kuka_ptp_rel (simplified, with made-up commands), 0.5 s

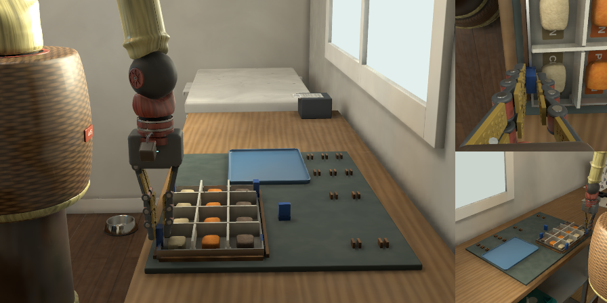R joints 38 32 46 90 -2 13 -128, 405 -296 58, -1 0 -100, 100 4 -1, 12. Torso joints 423. Camera 583 -1283 487, -5 96 -28, 100 5 -2

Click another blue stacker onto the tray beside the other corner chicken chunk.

PTP_REL {A1 0.12, A2 -1.64, A3 -0.05, A4 1.47, A5 0.24, A6 0.03, A7 -0.36}
GRIP(0.1)
